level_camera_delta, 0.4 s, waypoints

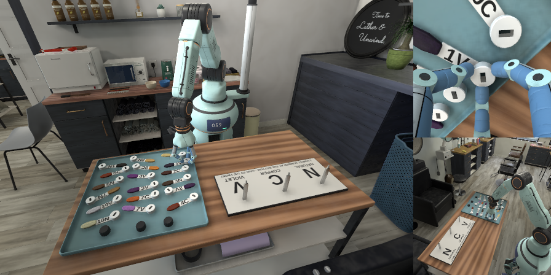R -108 544 686, 0 100 0, 95 0 32, 24, tips 0 -19 146, 18 11 146, -17 10 145. Base. Camera 567, -2 53 85, 100 3 0

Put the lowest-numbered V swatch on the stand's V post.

R506464494500507500485t500521488i473484482m526485483 B500500500
